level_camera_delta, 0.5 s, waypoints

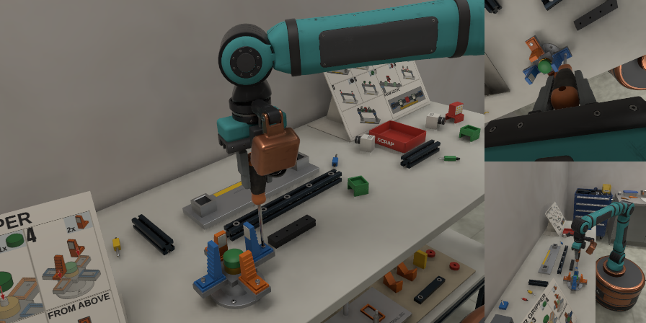R -10 402 690, 0 100 0, 93 0 38, 31. Camera 620, -4 47 88, 100 9 0

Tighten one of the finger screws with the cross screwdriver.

R500504500500496500490
